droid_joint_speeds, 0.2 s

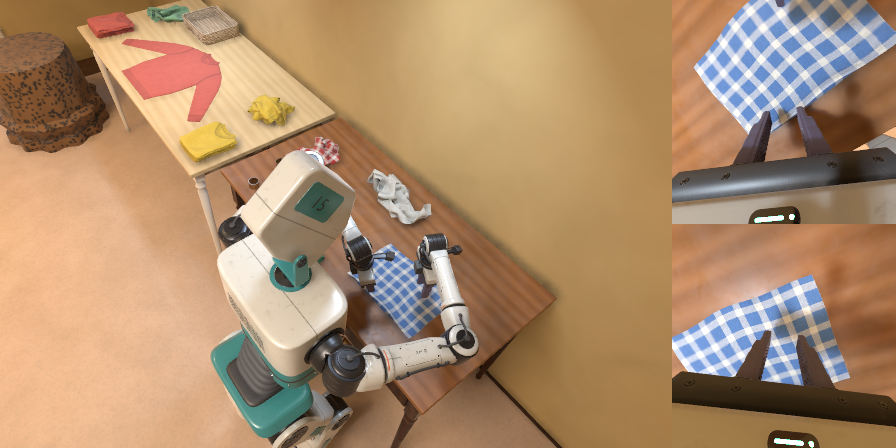R joints 78 23 -78 85 -105 94 90, 521 -97 841, 7 0 -100, -50 -86 -3, 42. L joints 99 17 -107 118 -104 77 74, 391 27 842, 27 1 -96, -48 -86 -14, 42. Torso joints 306. Base. Camera -229 -516 2118, 41 49 -77, 79 -61 3

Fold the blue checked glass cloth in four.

[0.10, -0.34, -0.05, -0.63, 0.07, -0.05, -0.94, 0.67, -0.09, -0.14, 0.10, -0.15, 0.00, 0.08, 0.66, 0.67, 0.000, 0.000, 0.000, 0.00]
